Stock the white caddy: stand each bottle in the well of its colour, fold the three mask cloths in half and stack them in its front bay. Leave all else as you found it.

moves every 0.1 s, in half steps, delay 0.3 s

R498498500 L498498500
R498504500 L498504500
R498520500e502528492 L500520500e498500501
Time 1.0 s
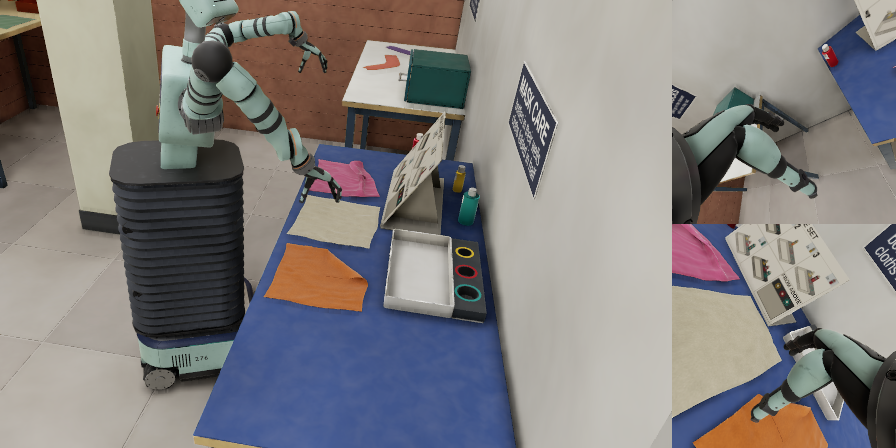C533 R501693583500600500597500525080t513490603i518589604m503590605e435594557 L488663782500600500403500475081t513510603i518411604m503411605e398639800

R498536500e500546492 L500538500e498504501
R500544498500500502500e499552496 L500544500500500502500e498516501
R500534500e494544501 L500534500e498518501
R496520501500500498500e490530508 L496518499500500498500e496516501
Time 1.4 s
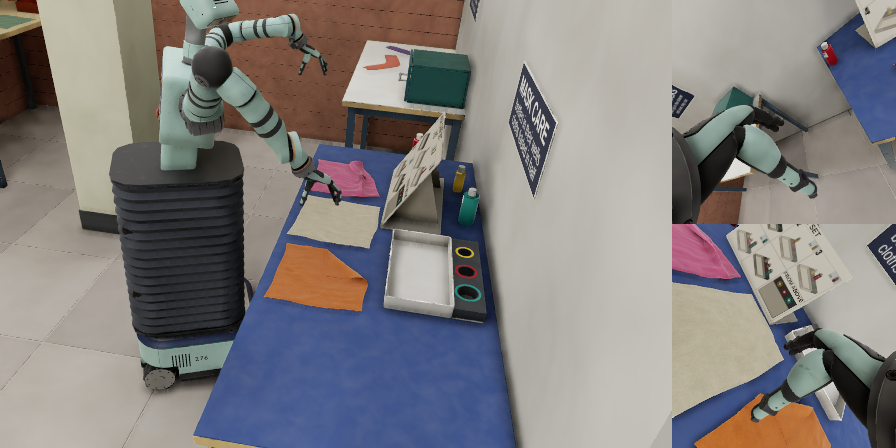C533 R501697583500600500597500525080t513490603i518589604m503590605e435597556 L489667782500600500403500475081t513510603i518411604m503411605e398639800

R494502499e491512504 L492500498e494504499
hold
L494492499
hold
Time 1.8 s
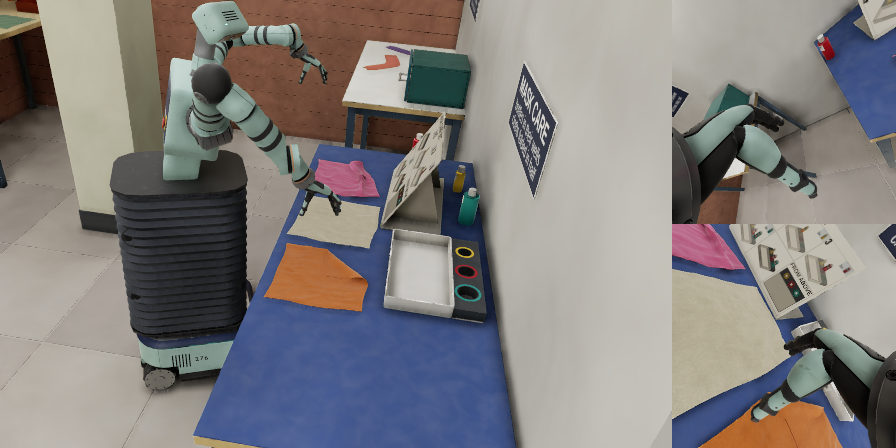C533 R502704583500600500597500525080t513490603i518589604m503590605e434606556 L489674782500600500403500475081t513510603i518411604m503411605e397643801

hold
hold
R501500502
R509502506502502499500
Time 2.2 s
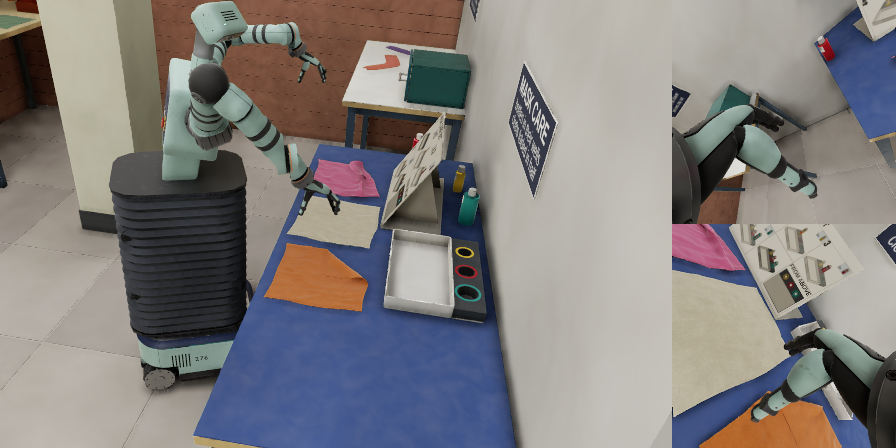C533 R501704583500600500597500525080t513490603i518589604m503590605e433606556 L488673782500600500403500475081t513510603i518411604m503411605e396642800

R522506513503506495500
R533512524506506493500e521556462 L498498500
R543514537508508494500e533572456
R550516551507508496500e546584459
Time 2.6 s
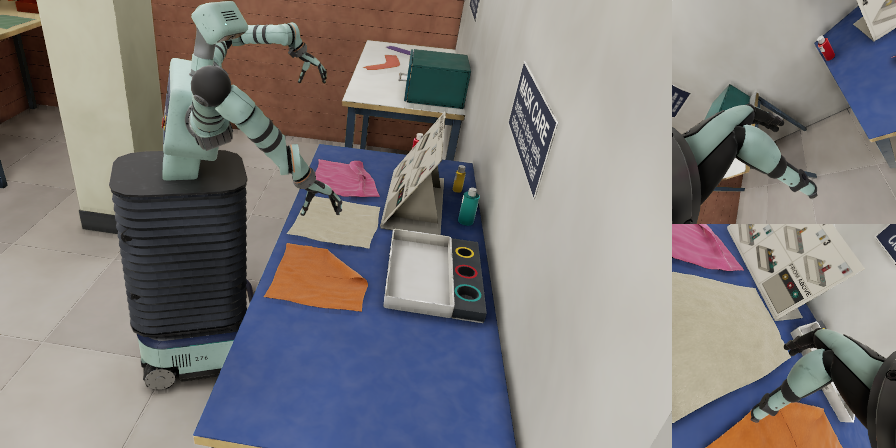C533 R503705584501600501597499524080t513490603i518589604m503590605e434607555 L488673782500600500403500475081t513510603i518411604m503411605e396642800

R554514568509508496500e560598464
R554510584509508496500
R552502602507506496500
R547496618507502497500e595612516
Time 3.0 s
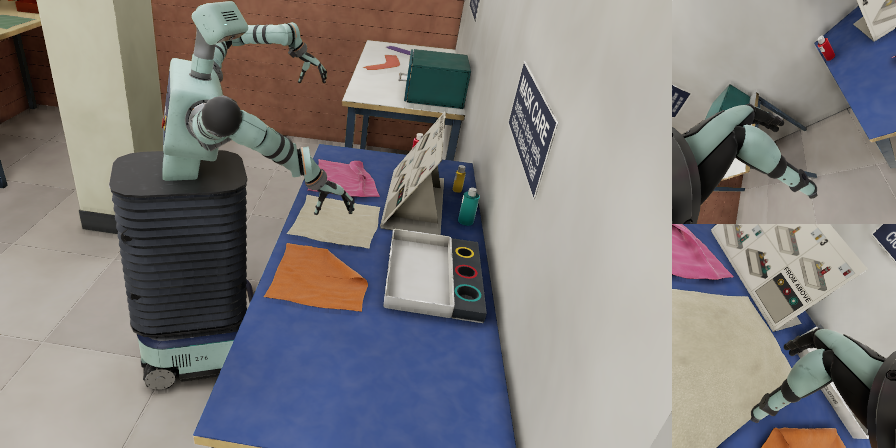C533 R513708594504600506598495518080t513490603i518589604m503590605e441622546 L488673782500600500403500475081t513510603i518411604m503411605e396642800

R537486632506498499500e603604542
R524474643502494499500e606590564
R510462644499490498500e603578585
R494458642497486497500e595568602
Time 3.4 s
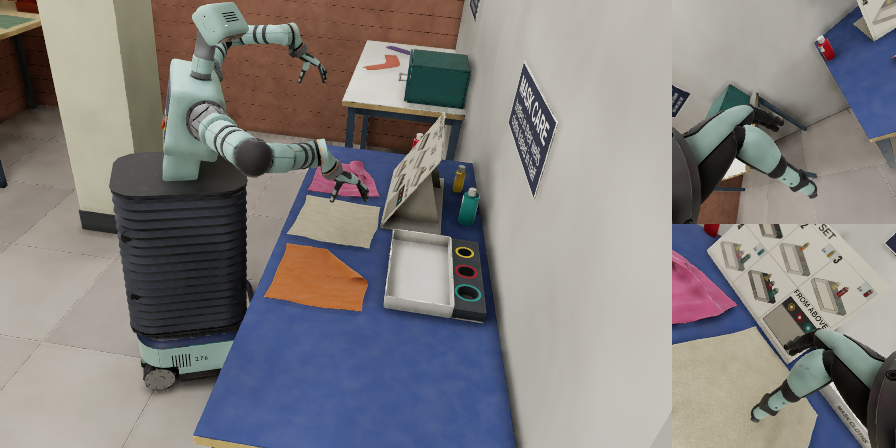C533 R525709618506599512599493514080t513490603i518589604m503590605e459646545 L488673782500600500403500475081t513510603i518411604m503411605e396642800

R483448636495484497500e582550609
R476446622493482494500e567534610
R469448606494482492500e552522602
R468454587494484492500e540514591
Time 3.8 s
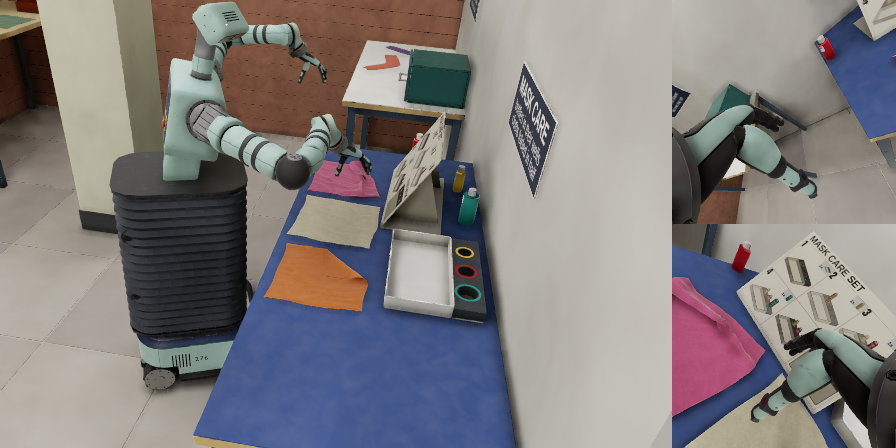C533 R527701650505599511597492523080t513490603i518589604m503590605e482663563 L489673782500600500403500475081t513510603i518411604m503411605e396642800

R473462566494488492500e528508576
R477470546495490495500e516506555
R486480525499494498500e507504530
hold
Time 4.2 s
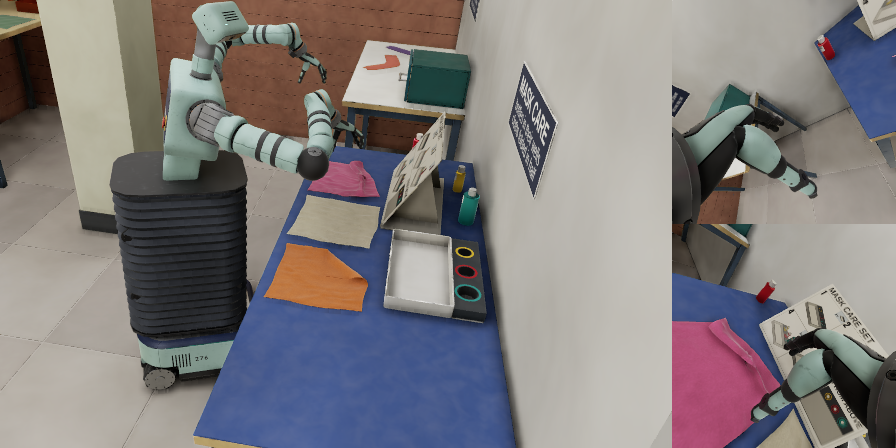C533 R521691672509599506593489535080t513490603i518589604m503590605e494668586 L488673782500600500403500475081t513510603i518411604m503411605e396642800

hold
hold
hold
hold
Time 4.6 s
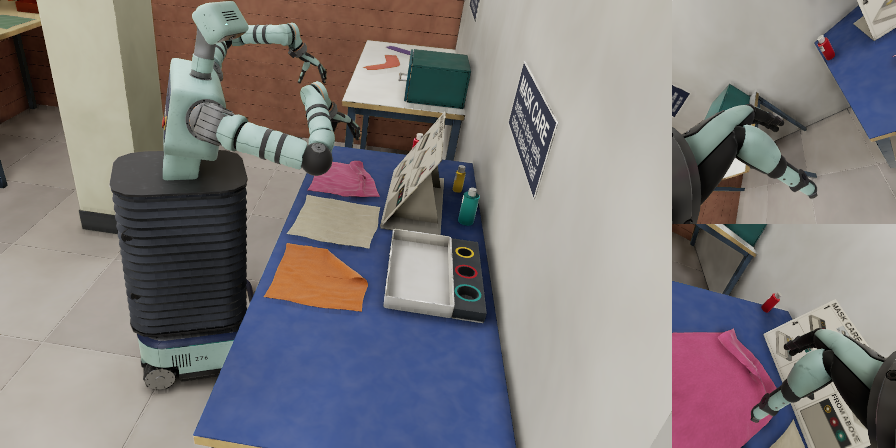C533 R519688677511599504591488539080t513490603i518589604m503590605e497668594 L488673782500600500403500475081t513510603i518411604m503411605e396642800

R496496499
B502502500
B508508500
B517517500
B527527499
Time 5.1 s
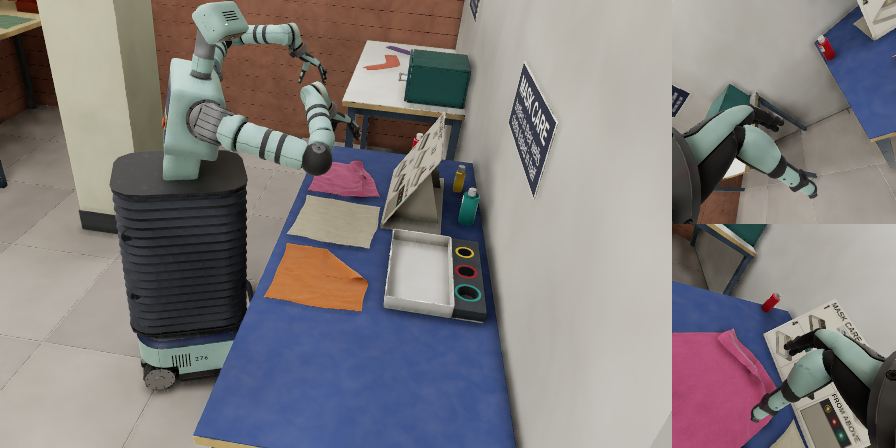C533 R518688677511599505591488539080t513490603i518589604m503590605e497668594 L488673782500600500403500475081t513510603i518411604m503411605e396642800

B534534499
B539539499
B542542499
B542543499
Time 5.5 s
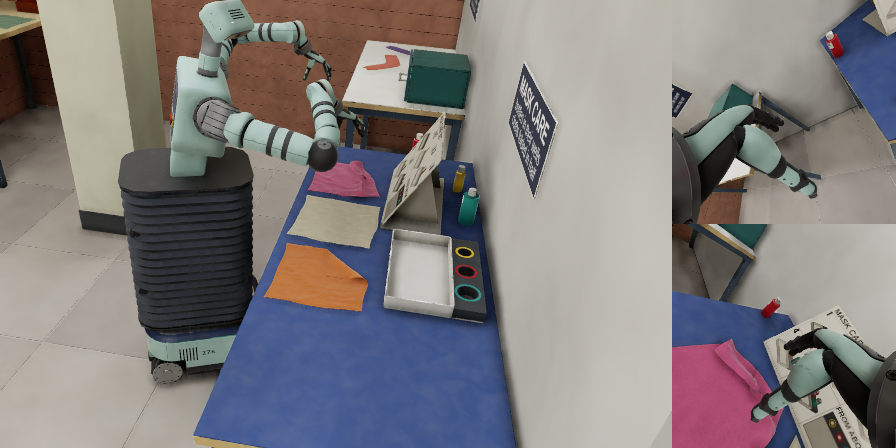C533 R525688686511599505592488538080t513490603i518589604m503590605e502668602 L495672792500600500403500475081t513510603i518411604m503411605e402642809

B540541499
B536536499
B530529500
B521521500
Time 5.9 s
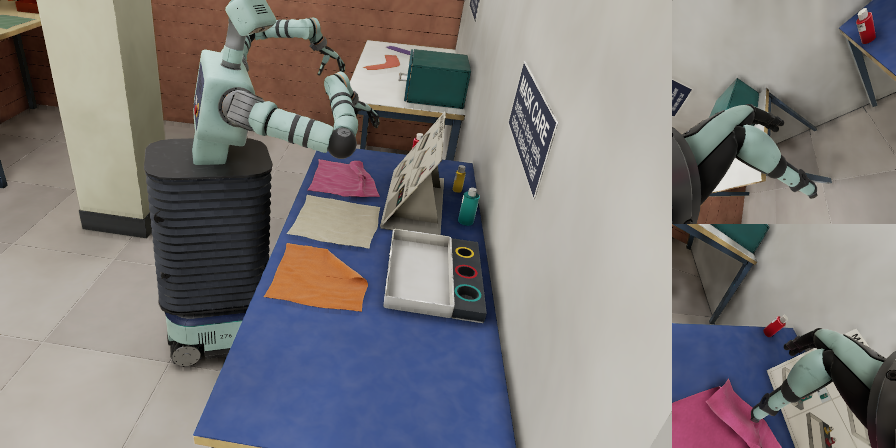C533 R538688710510599504592489538080t513490603i518589604m503590605e514668624 L509673816500600500403500475081t513510603i518411604m503411605e415642831

B512512500
R494494490
hold
hold
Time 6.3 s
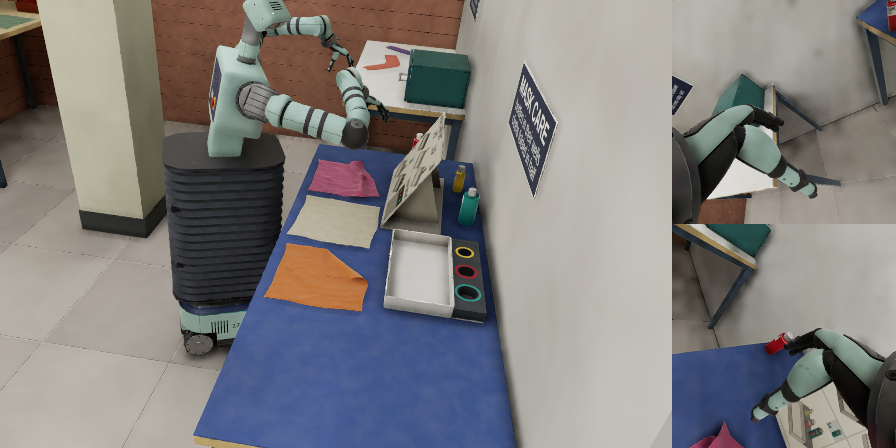C533 R547688724510599504592489538080t513490603i518589604m503590605e524668639 L518674830500600500403500476081t513510603i518411604m503411605e424642847

hold
hold
hold
hold
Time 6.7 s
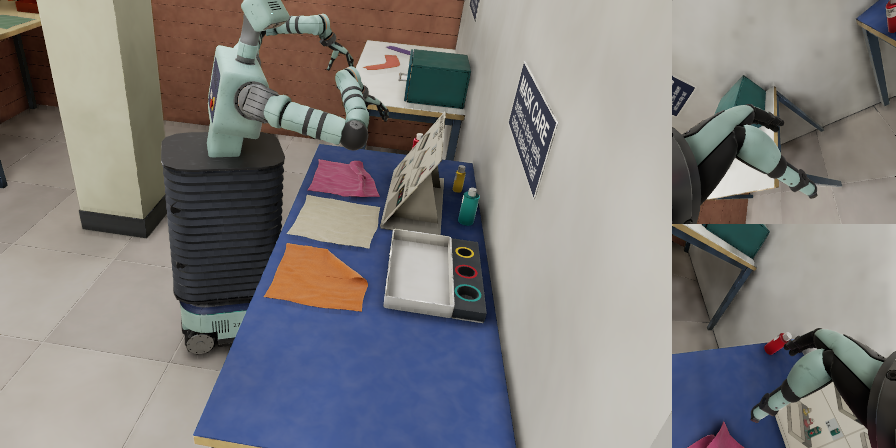C533 R546687723511599505592488538080t513490603i518589604m503590605e524668641 L517672829500600500403500476081t513510603i518411604m503411605e425642848

hold
hold
hold
R510500502m500499500 L497498497
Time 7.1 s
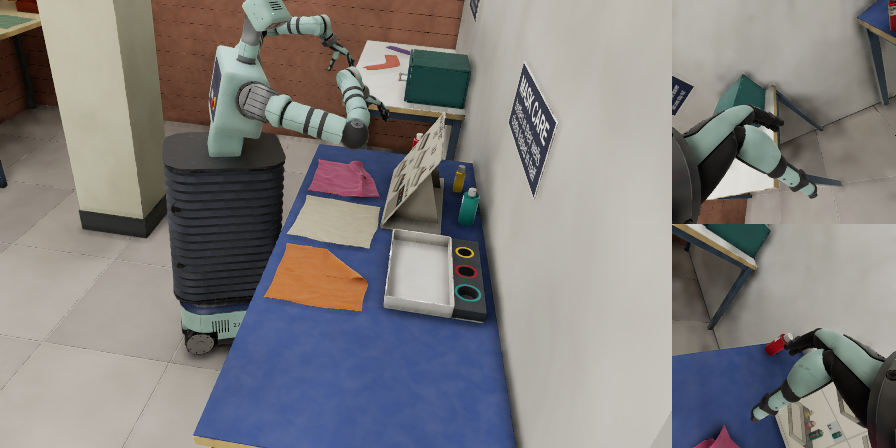C533 R547688724511599504592489538080t513490603i518589604m503590605e525668641 L518673830500600500403500475081t513510603i518411604m503411605e425642848

R525502506t500502501i500498501m500497500 L495498497500500498500
R545502510500498498500t500506502i500496501m500498500 L489498495501500496500
R564504517t500502501i500498501m500498500 L483500494501500496500
R581508521500498498500t500504501i500497501 L481500494501500496500
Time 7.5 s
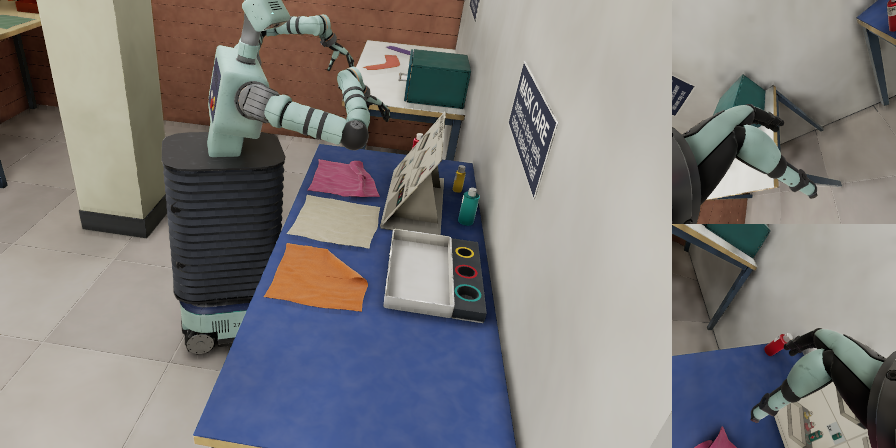C533 R549688725510599505592489538080t513490603i518589604m503589605e525668641 L517673830500600500403500475081t513510603i518411604m503411605e425642848

R593512524503496497500t500514502i500491502m500494500 L479500493501500494500
R599512525503496497500t500504500i500496500m500495500 L479502493501500494500
R599510525501496496500t500505501i500497500m500497500 L479502491501500494500
R593510524t500514500i500491500m500494500 L480502489501500494500
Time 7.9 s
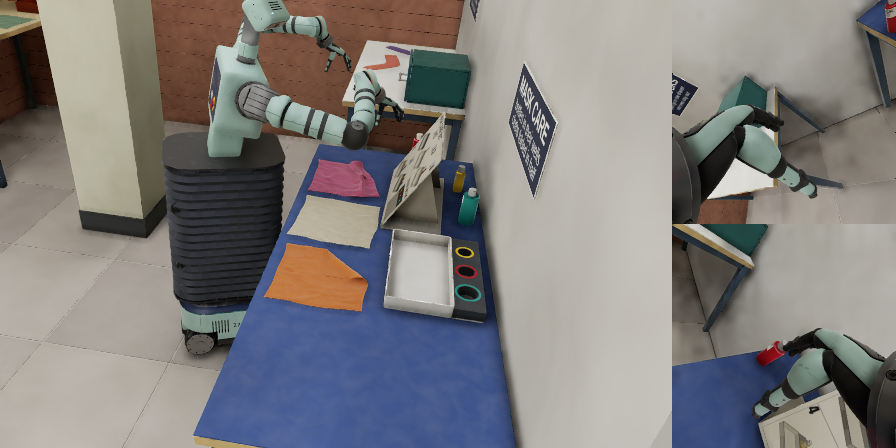C533 R565690729511599505591488540080t513494605i518585605m503587605e525671646 L514674829503600501403504475081t513510603i518411604m503411605e420638847

R585510522503498495500t500499499i500499499m500496500 L484504482501500494500
R568506518t500501500i500499500m500498500 L494510466
R549502511501498496500t501510499i500493500m500494500 L506514448500500498500
R528502504t500497499i500499500m500499500 L520520431
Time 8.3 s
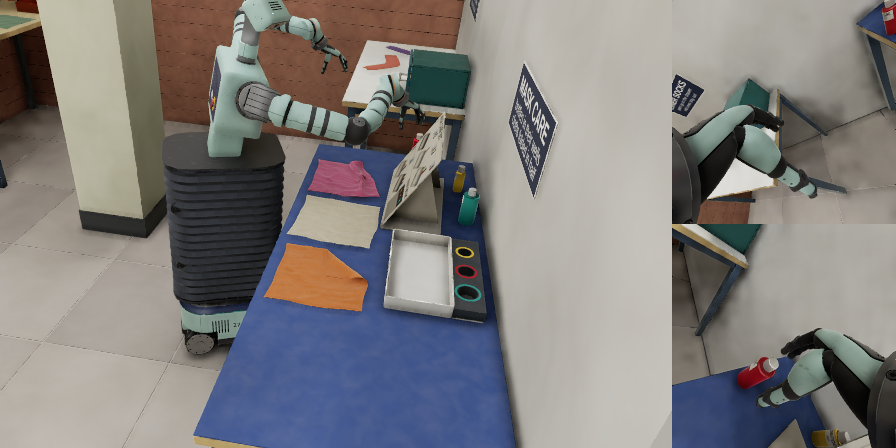C533 R586693735511599505590487542059t513506606i518576606m503580605e526671657 L510675827508600502403508475081t513510603i518411604m503411605e414631845

R510500500t500507500i500493500m500496500 L530526415
Rt500490499i500506499m500503500 L534526405
R499496498 L535524403
Rt500492499 L530522415
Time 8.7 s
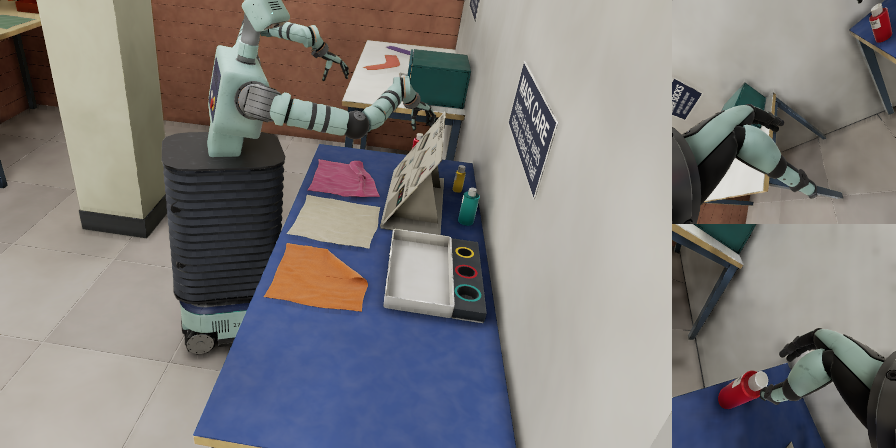C533 R595695737513599506589486543054t513508606i518573606m504576605e527669665 L513680815509600502404510475081t513510603i518411604m503411605e421640848

Rm500501500 L525520428
L516514448
L508506467
L504500484
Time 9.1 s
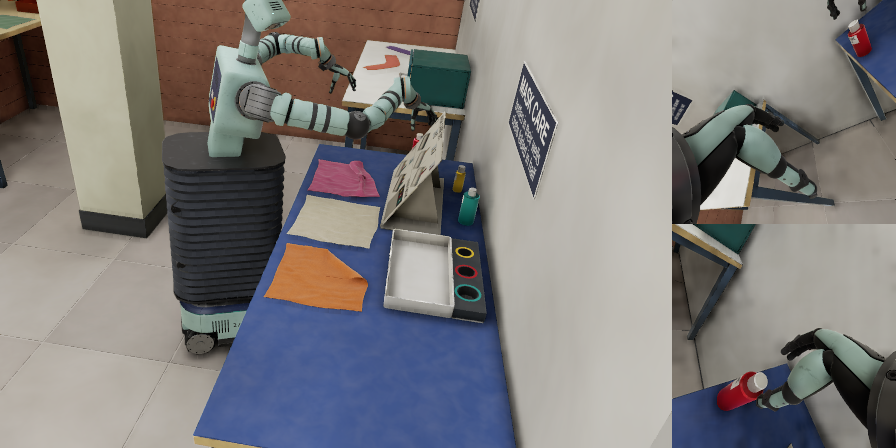C533 R596695737513599506589485543064t513501605i518578605m504579605e527669665 L521686795509600503404510475081t513510603i518411604m503411605e445655847

hold
hold
hold
hold
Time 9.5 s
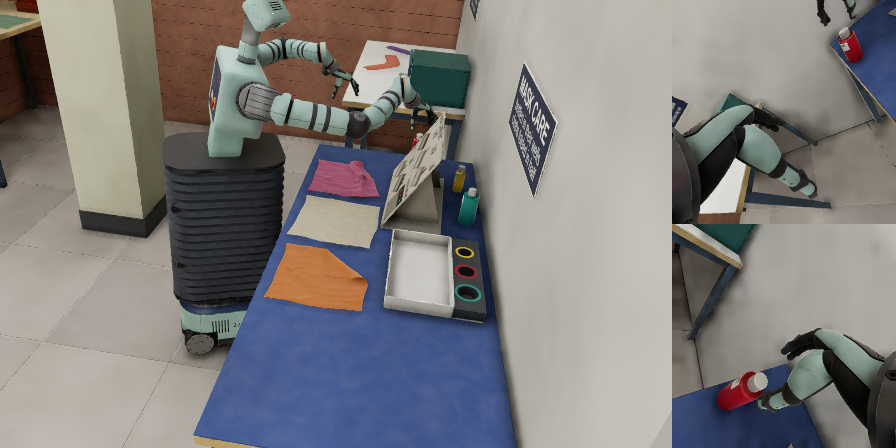C533 R596695737513599506589485543065t513500605i518578605m504579605e527669665 L523688789509600503404510475081t513510603i518411604m503411605e454659843

hold
R495494497 L497496497
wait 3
R499504498
R500516498i500499500
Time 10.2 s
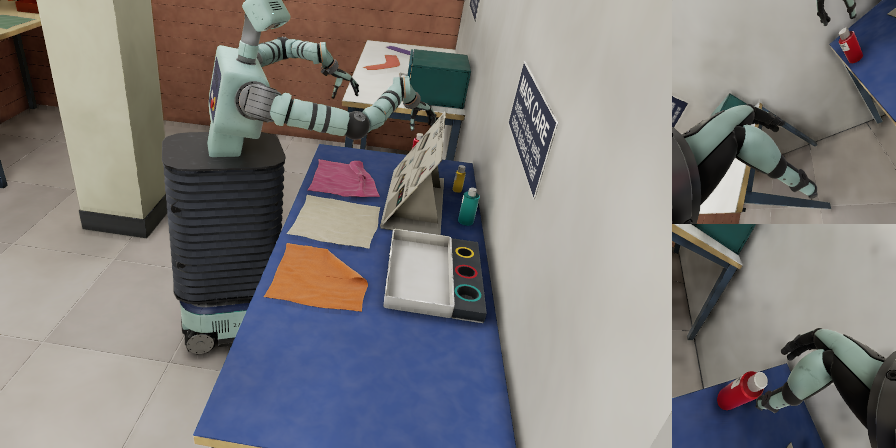C533 R595694737513599506589485543065t513500605i518578605m504579605e527669664 L523688789509600502404510475081t513510603i518411604m503411605e454659843

R500530498t500501500m500499500
R500540500t500502500i500497500m500497500
R500540500t500503500i500498500m500499500
R499538498t500508500i500495500m500497500
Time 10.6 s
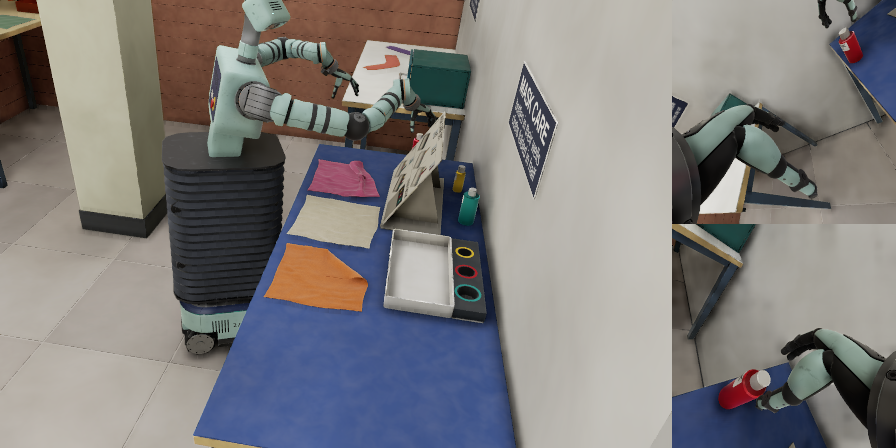C533 R596697737513599506589485543065t513500605i518578605m504579605e526670664 L523688789509600503404510475081t513510603i518411604m503411605e454659843

R499532498t500504500m500496500
R499528498t500504500i500495500m500495500
R496520499t500502500m500495500
R496512499t500505500i500497500m500499500
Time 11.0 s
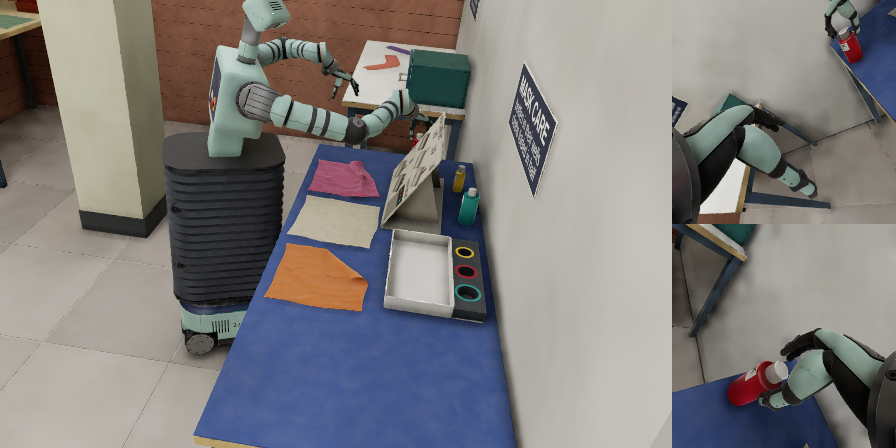C533 R596707737513599506589485543057t513505605i518574605m504576605e525675665 L523688789509600502404510475081t513510603i518411604m503411605e454659843

Rt500501500i500499500m500498500
Rt500504500i500496500m500498500
Rt500501500i500497500m500497500
Rt500504500i500495500m500495500
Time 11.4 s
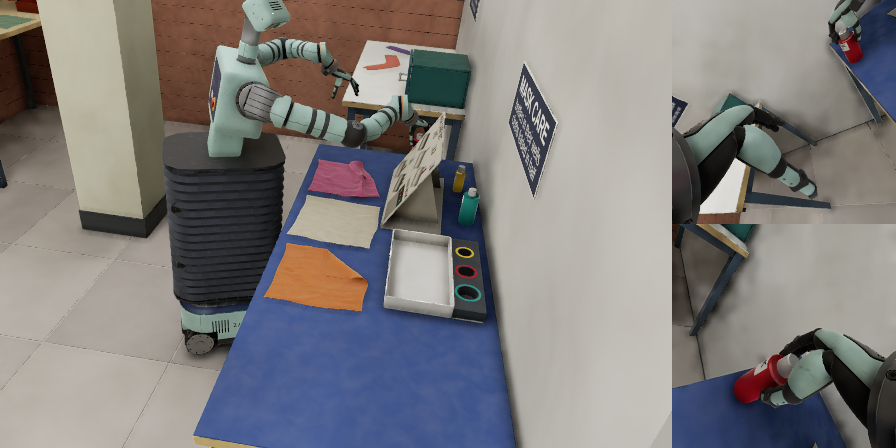C533 R596711738513599506589485543049t513509605i518570605m504572605e524677665 L523688789509600503404510475081t513510603i518411604m503411605e454659843

Rt500504500i500495500m500495500
Rt500504500i500495500m500495500
Rt500499500i500495500m500495500
Ri500501500m500495500
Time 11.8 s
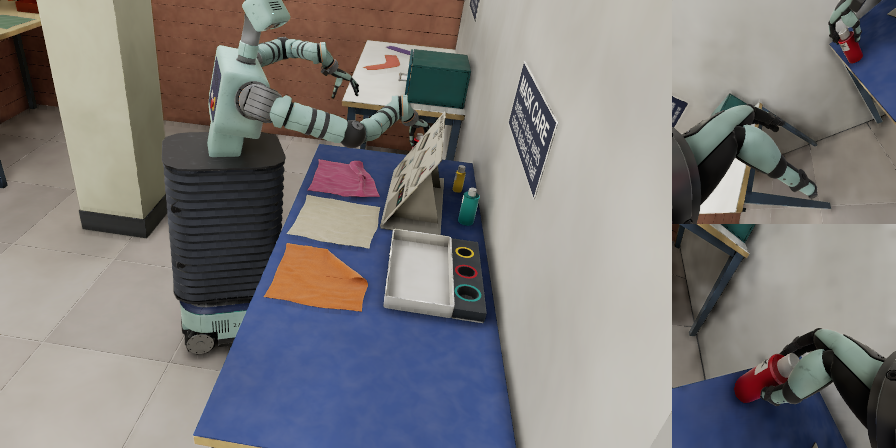C533 R596711738513599506589485543043t513511605i518566605m504568605e524677665 L523688789509600503404510475081t513510603i518411604m503411605e454659843

Ri500501500m500495500
Rm500495500
Rt500504500i500497500m500499500
Rt500510499i500493499m500498499
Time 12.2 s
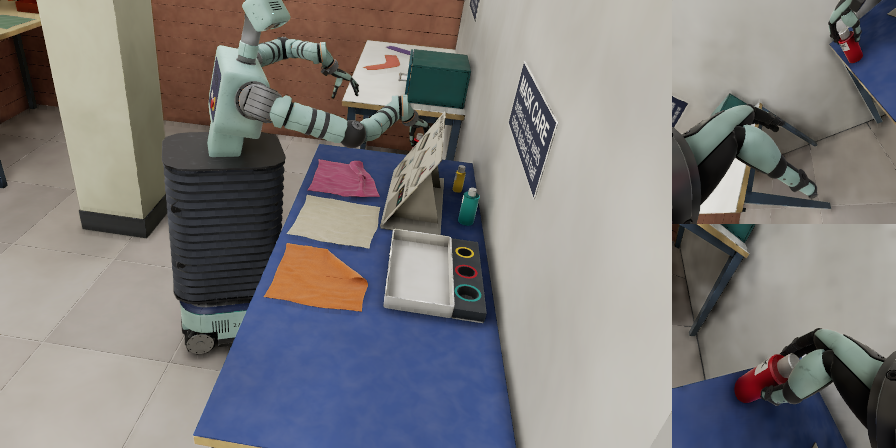C533 R596711738513599506589485543040t513510605i518564605m504562605e524677665 L523688789509600502404510475081t513510603i518411604m503411605e454659843

Rt500513499i500492499
Rt500512498m500496498
Rt501513498i500492498
hold
Rt501514498i499490498m500493499
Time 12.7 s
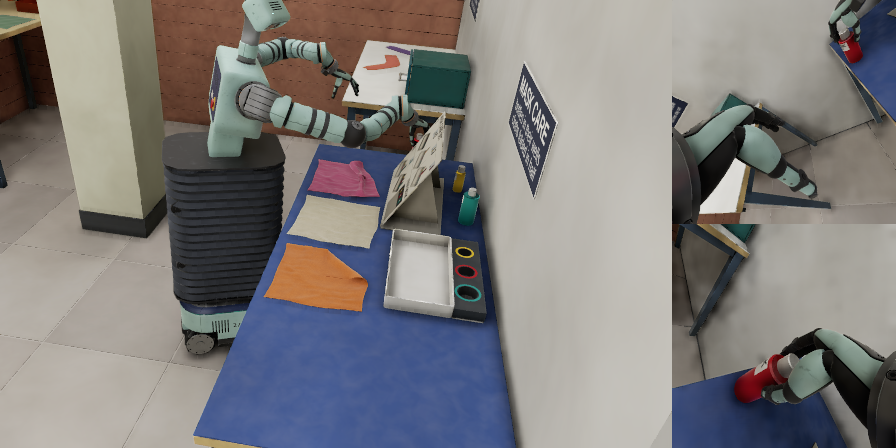C533 R596711738513599506589485543037t513512605i518562605m504561605e524677665 L523688789509600502404510475081t513510603i518411604m503411605e454659843

hold
Le507534496
L499496498e513564489
Le515576481
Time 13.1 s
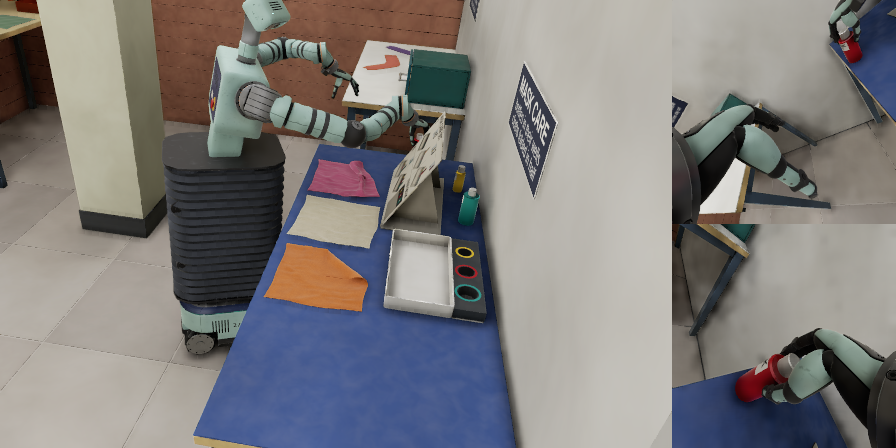C533 R596711738513599506589485543036t513513605i518562605m503561605e524677665 L523688789509600502404510475081t513510603i518411604m503411605e454659843

Le516578475
Le514562476
hold
hold
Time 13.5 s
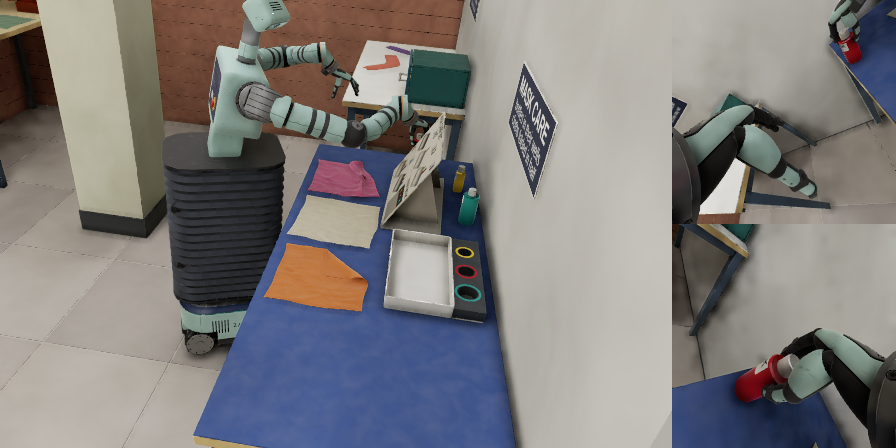C533 R596711738513599506589485543036t513512605i517562605m503560605e524677665 L523687789509600502403510476081t513510603i518411604m503411605e455669841

hold
R499488498 L492496508500500498500t500499500
R499474498 L484498523500498498500t500493502i500505501m500503500
R496454499 L472502541500496498500t500498501i500502501m500502500e453510518
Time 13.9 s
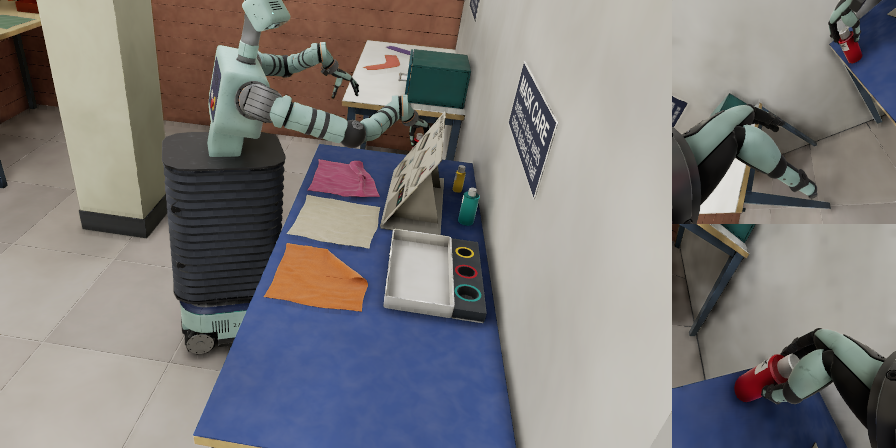C533 R596711738513599506589485543036t513512605i517562605m503560605e524677665 L523688789509600502404510475081t513510603i518411604m503411605e457677838

R493438496t500515497i500491498 L462504559501494496500t500494501i500506501m500507500e431514523
R483432486500502500500t500516497i500490498 L453506578503492497500t500495500i500506500m500512500e410512526
R473434475t500518497i500489498m500494498 L449506587503492497500t500492500i500508500m500512500e397512521
R457446457500504500500t501520496i500487498m501493498 L449506589503492497500t500492501i500501500m500501500e393516512
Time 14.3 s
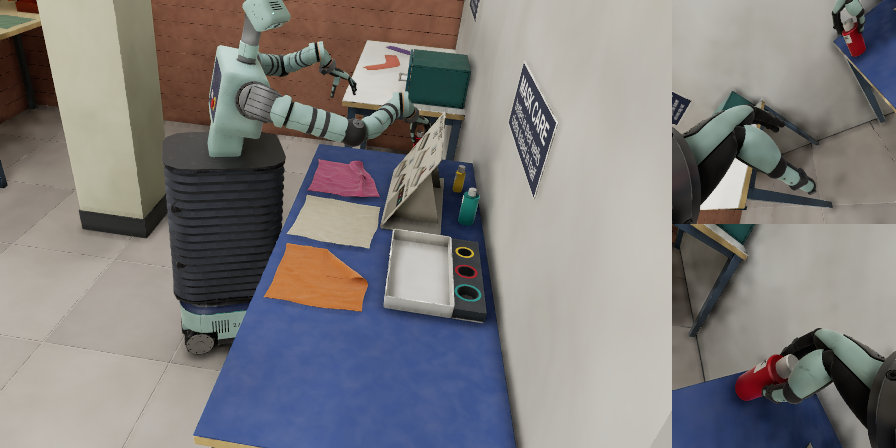C533 R596707737513599506589485543035t513513605i517561605m503559605e525675665 L520688795511599502404511474081t513507604i518414605m503412605e450677841

R442460441500508500500t501521495i499487497e497496432 L446508590503490497500t500488501i500508501m500502500e397524501
R434472431500510500500t501521496e493498422 L449508589503490497500t500505499i500502500m500502500e406534489
R429478426500510502500 L449508589503490497500t500502499i500503500m500504500e416542481
R425480425500508502500 L448508593503490497500i500501499e426546473
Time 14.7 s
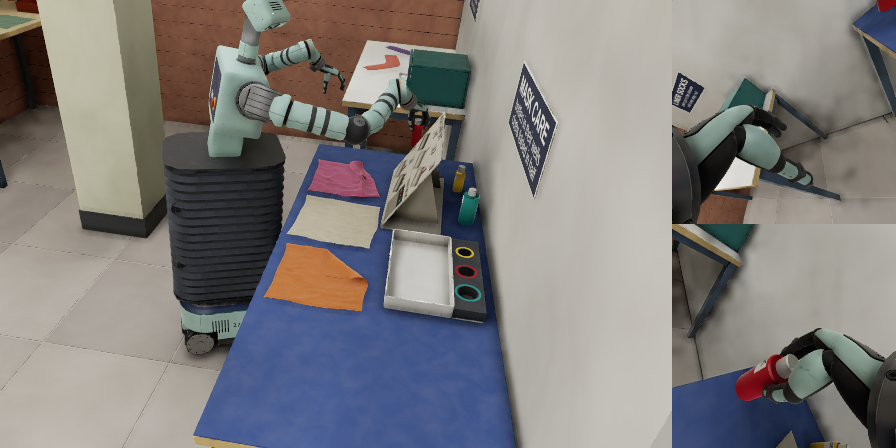C533 R590694732514599506590485541034t512513605i518561605m503559605e526672657 L510690813514599504406514469064t513499606i518421605m503423605e427680846

R427482426500508502500 L446510592503490497500t500500499e435546469
R431484433500510502500 L441508587503492497500t500499499e442542466
R437486442500508502500 L436506580503494497500t500497500e447538463
R446488457500504502500 L427506569503498495500t500488500i500509500m500505499e446536459
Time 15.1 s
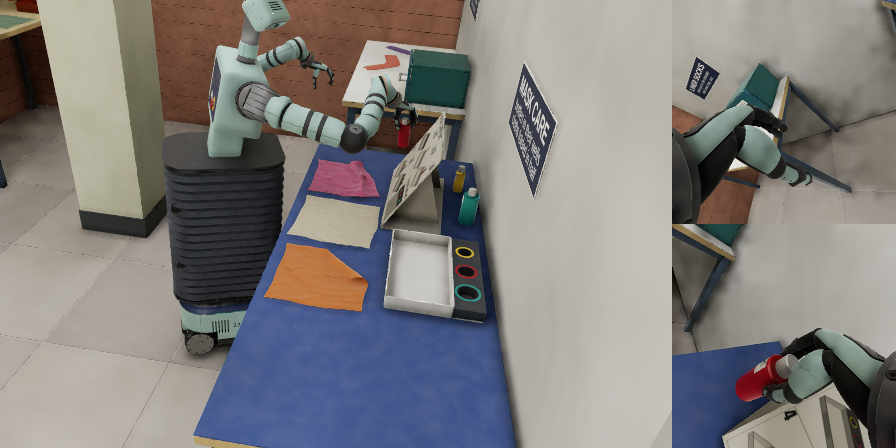C533 R575689717515599505592484535034t512513605i517560605m504559605e523671639 L499692834517598506409518463062t513499605i518425606m503425605e407689842

R456492469500504502500 L418504561503502495500t500498500i500499500m500501500e444534456
R463496481 L411504555503504495500i500498500e449528455
R468496488 L406502552503504495500m500498500e451522454
R469498491 L404502550503504497500e457518457
